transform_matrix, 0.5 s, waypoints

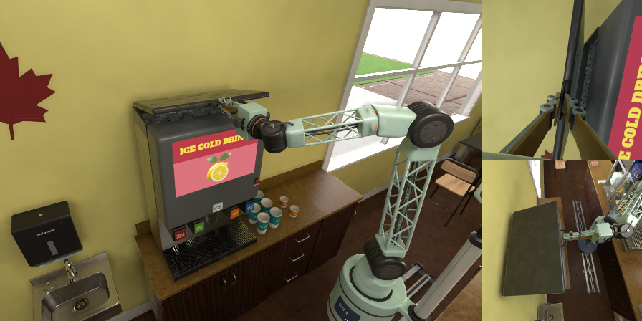R 485 -682 1917, 2 -100 0, 0 0 -100, 9. Base. Camera 1047 259 2335, -49 -68 -54, -84 54 7
matrix: -1.000 0.002 0.016 0.485 -0.016 0.000 -1.000 -0.682 -0.002 -1.000 0.000 1.917; gripper: 0.009
base: 0.000 0.000 0.000

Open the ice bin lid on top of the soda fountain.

matrix: -0.999 -0.003 0.044 0.484 -0.044 -0.066 -0.997 -0.731 0.006 -0.998 0.065 2.034; gripper: 0.000
